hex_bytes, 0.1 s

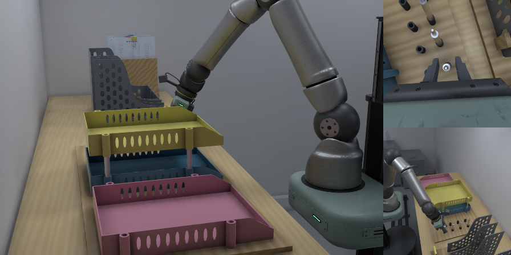R -87 410 1554, -48 88 0, 1 0 100, 34. Camera 468, 0 25 97, 100 1 0

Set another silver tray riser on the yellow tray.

800801800800800800B14
